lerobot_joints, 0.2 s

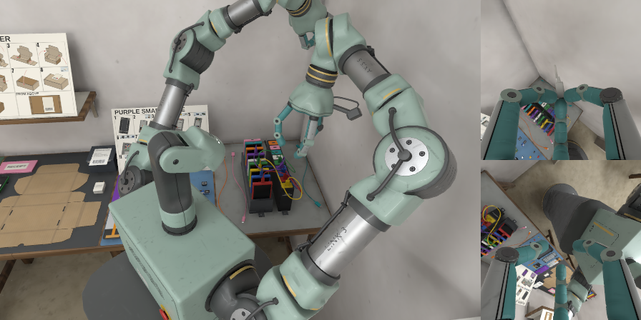R joints 142 14 -98 81 -76 135 29, 321 -31 565, -26 3 -97, -96 10 26, 44, tips 0 -30 147, 26 15 147, -26 15 147. L joints 137 20 -86 65 -135 115 -50, 604 152 700, 77 7 -64, 39 -83 38, 6, tips 0 14 133, 11 -9 133, -5 -3 129. Torso joints 421. Base. Camera -143 -364 1002, 50 56 -66, 75 -66 2
{"right_j1.pos": 142.5, "right_j2.pos": 14.3, "right_j3.pos": -97.9, "right_j4.pos": 81.2, "right_j5.pos": -76.0, "right_j6.pos": 135.3, "right_j7.pos": 28.6, "right_grip.pos": 31, "right_thumb_x.pos": 0.0, "right_thumb_y.pos": -30.2, "right_thumb_z.pos": 146.9, "right_index_x.pos": 25.8, "right_index_y.pos": 14.7, "right_index_z.pos": 146.8, "right_middle_x.pos": -25.9, "right_middle_y.pos": 15.2, "right_middle_z.pos": 146.7, "left_j1.pos": 136.7, "left_j2.pos": 19.9, "left_j3.pos": -86.0, "left_j4.pos": 65.4, "left_j5.pos": -135.2, "left_j6.pos": 115.1, "left_j7.pos": -49.8, "left_grip.pos": 5, "left_thumb_x.pos": 0.0, "left_thumb_y.pos": 13.7, "left_thumb_z.pos": 133.1, "left_index_x.pos": 10.7, "left_index_y.pos": -8.9, "left_index_z.pos": 132.9, "left_middle_x.pos": -5.2, "left_middle_y.pos": -3.1, "left_middle_z.pos": 129.0, "t1.pos": 421.5, "forward.pos": 0.0, "left.pos": 0.0, "turn_left.pos": 0.0}

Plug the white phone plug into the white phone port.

{"right_j1.pos": 142.5, "right_j2.pos": 14.3, "right_j3.pos": -97.8, "right_j4.pos": 81.3, "right_j5.pos": -75.9, "right_j6.pos": 135.2, "right_j7.pos": 28.8, "right_grip.pos": 31, "right_thumb_x.pos": 0.0, "right_thumb_y.pos": -30.1, "right_thumb_z.pos": 146.9, "right_index_x.pos": 25.9, "right_index_y.pos": 14.6, "right_index_z.pos": 146.9, "right_middle_x.pos": -25.8, "right_middle_y.pos": 15.2, "right_middle_z.pos": 146.8, "left_j1.pos": 136.8, "left_j2.pos": 20.1, "left_j3.pos": -85.9, "left_j4.pos": 65.6, "left_j5.pos": -135.1, "left_j6.pos": 115.1, "left_j7.pos": -49.7, "left_grip.pos": 0, "left_thumb_x.pos": 0.0, "left_thumb_y.pos": 8.2, "left_thumb_z.pos": 129.6, "left_index_x.pos": 7.2, "left_index_y.pos": -1.9, "left_index_z.pos": 129.4, "left_middle_x.pos": -4.6, "left_middle_y.pos": -2.0, "left_middle_z.pos": 128.4, "t1.pos": 421.5, "forward.pos": 2.5, "left.pos": 2.7, "turn_left.pos": 4.4}
